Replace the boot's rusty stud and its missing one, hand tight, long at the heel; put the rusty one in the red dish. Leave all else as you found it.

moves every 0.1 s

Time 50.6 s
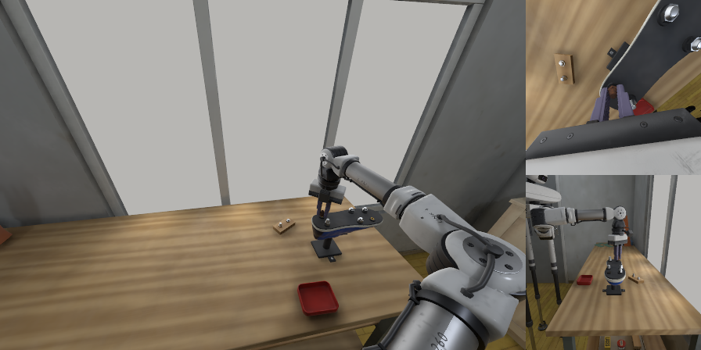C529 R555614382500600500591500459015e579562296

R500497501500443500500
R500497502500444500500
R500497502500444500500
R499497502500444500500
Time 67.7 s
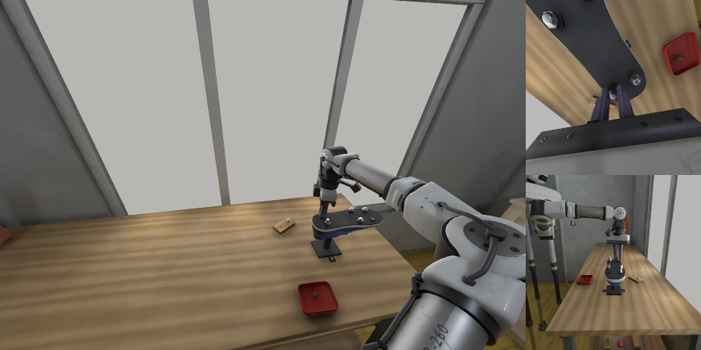C529 R555614383500600500471500404015e577554295

R500498500500555500500
R500498500500535500500
hold
hold
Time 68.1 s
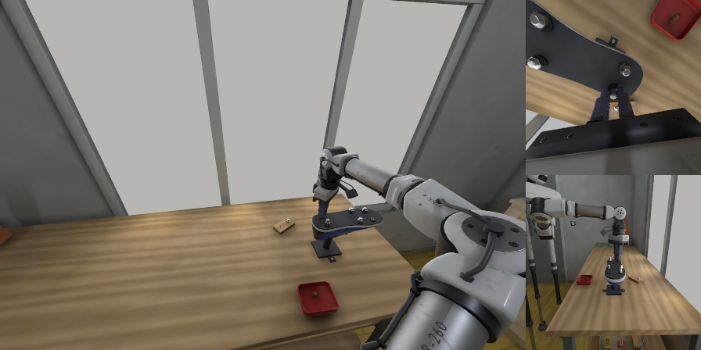C529 R555614382500600500435500424015e576552295

hold
R500500500
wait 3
R500500500500500500515
R500500500500500500510
hold
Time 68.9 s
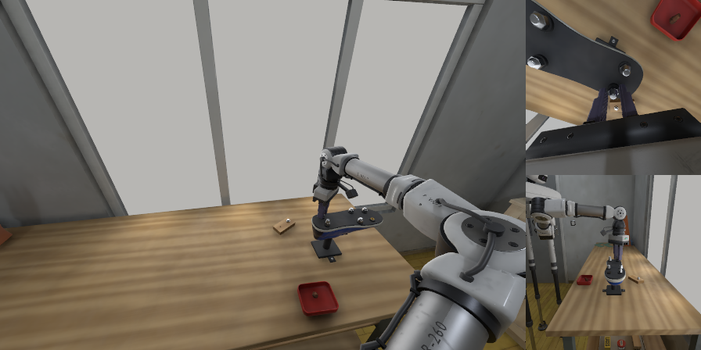C529 R555614383500600500435500424029e576552295

hold
R500500500500492500500
R500499500500472500500
R500499499500453500500
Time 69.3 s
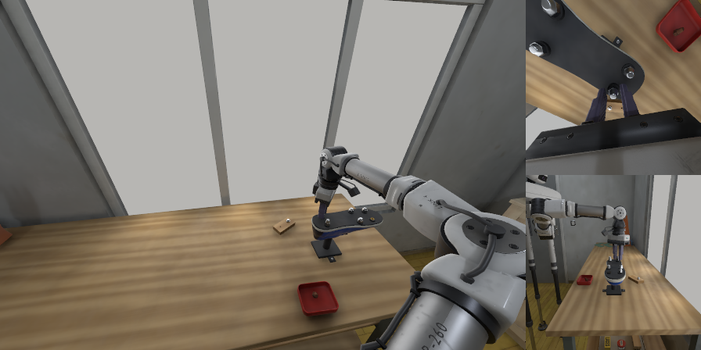C529 R555614383500600500456500410025e576553295

R500499500500445500500
R501500500499444500500
R500500500499443500500
R500501500500443500500
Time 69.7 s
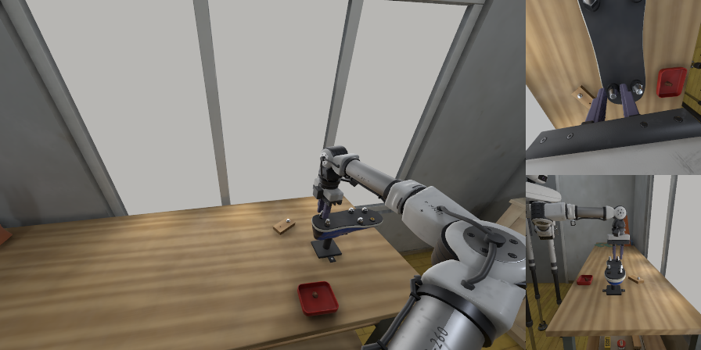C529 R555614382500600500535500406025e578557296

R500500500500443500500
R500500500500444500500
R499500501499444500500
R500501500499444500500
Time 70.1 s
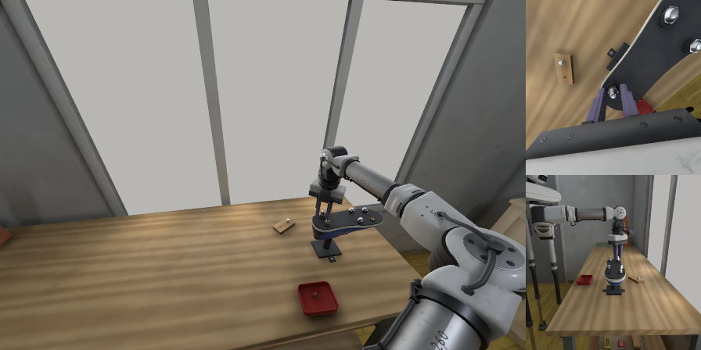C529 R555614383501600500592499460025e579560296

R500500500499443500500
R500500500500443500500
R500501500500443500500
R500501500499444501500
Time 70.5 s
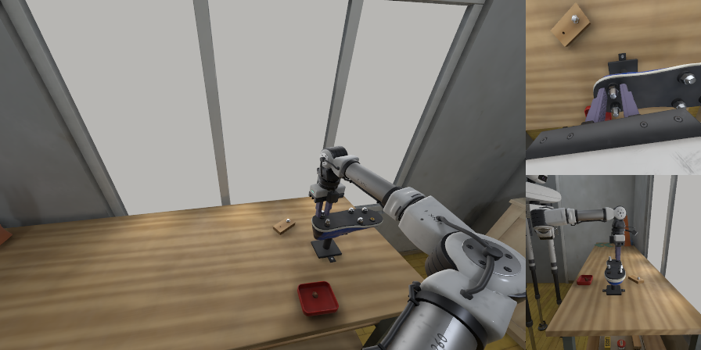C529 R555614382501600500592499539025e580563296

R500500500499444500500
R500500500499444500500
R500500500500443500500
R500500500500443501500
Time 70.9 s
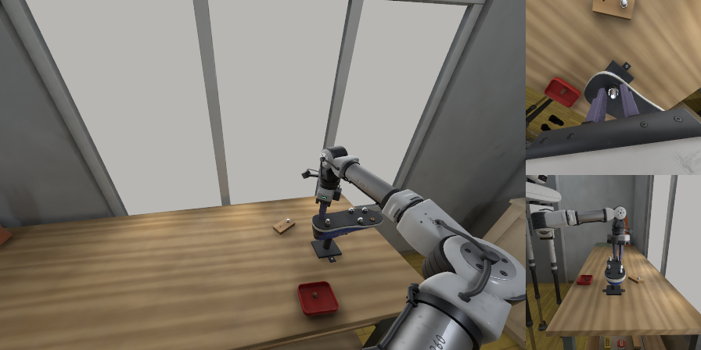C529 R555614382500600500536500593025e580566297

R500501500499443500500
R500501500499444500500
R500500500499444500500
R500500500500444500500
